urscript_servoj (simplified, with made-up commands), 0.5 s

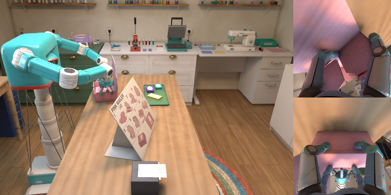R joints 65 44 -69 87 100 -64 -94, 450 -99 86, -7 49 -87, -78 51 35, 79, tips 0 -46 123, 47 0 123, 0 46 123, -47 0 123. L joints 48 48 -63 97 -91 48 52, 424 112 26, 8 -63 -77, 99 12 1, 126, tips 0 81 117, 21 0 122, 0 -93 111, -85 0 117. Torso joints 502. Base. Camera 565 -1668 773, 10 90 -43, 99 -10 1
right: servoj([1.1394, 0.7648, -1.1956, 1.5259, 1.7484, -1.1115, -1.6368])
right: rq_move(95)
right: set_thumb([0.000, -0.046, 0.123])
right: set_index([0.047, 0.000, 0.123])
right: set_middle([0.000, 0.046, 0.123])
right: set_ring([-0.047, 0.000, 0.123])
left: servoj([0.8327, 0.8382, -1.0949, 1.6959, -1.5964, 0.8416, 0.9007])
left: rq_move(0)
left: set_thumb([0.000, 0.081, 0.117])
left: set_index([0.021, 0.000, 0.122])
left: set_middle([0.000, -0.093, 0.111])
left: set_ring([-0.085, 0.000, 0.117])
set_torso([0.502])
set_base([0.000, 0.000, 0.0000])

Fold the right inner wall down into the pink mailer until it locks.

right: servoj([1.1924, 0.7254, -1.2553, 1.5181, 1.6677, -1.1533, -1.5499])
right: rq_move(96)
right: set_ring([-0.046, 0.000, 0.123])
left: servoj([0.8168, 0.8227, -1.1020, 1.6774, -1.5996, 0.8266, 0.8863])
left: set_thumb([0.000, 0.077, 0.119])
left: set_index([0.042, 0.000, 0.126])
set_base([0.000, 0.000, 0.0001])
